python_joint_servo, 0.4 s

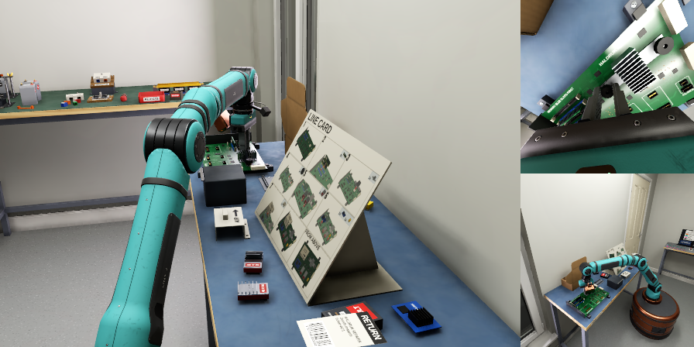R joints -80 37 53 0 90 -85, 233 928 908, 0 0 -100, -26 -96 0, 20. Base. Camera 399 -696 1422, -7 94 -35, 100 6 -2
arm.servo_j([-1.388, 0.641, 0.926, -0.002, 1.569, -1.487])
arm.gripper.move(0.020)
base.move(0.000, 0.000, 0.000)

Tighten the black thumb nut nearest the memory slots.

arm.servo_j([-1.389, 0.644, 0.922, -0.001, 1.573, -0.427])
arm.gripper.move(0.012)
